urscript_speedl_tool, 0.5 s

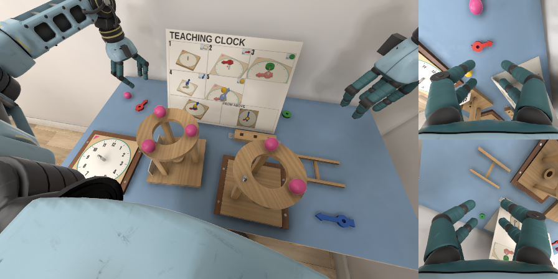R 343 266 258, 0 100 0, -94 0 -34, 40, tips 18 -29 131, 19 28 131, -19 27 130, -19 -28 131. L -265 380 493, 8 100 -5, 67 -1 74, 42, tips 19 29 131, 19 -29 131, -19 -29 131, -19 28 131. Head 21 58. Camera 517, 0 85 53, 100 0 0

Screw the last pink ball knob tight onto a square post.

speedl(in_tool([0.000, 0.000, 0.000, 0.00, 0.00, 0.00]), a=5) # right
rq_move(163) # right
set_thumb([0.000, 0.000, 0.000]) # right
set_index([0.000, 0.000, 0.000]) # right
set_middle([0.000, 0.000, 0.000]) # right
set_ring([0.000, 0.000, 0.000]) # right
speedl(in_tool([0.133, -0.031, 0.091, -0.01, -0.01, -0.04]), a=5) # left
rq_move(160) # left
set_thumb([0.000, 0.000, 0.000]) # left
set_index([0.000, 0.000, 0.000]) # left
set_middle([0.000, 0.000, 0.000]) # left
set_ring([0.000, 0.000, 0.000]) # left
set_head([0.00, 0.00])
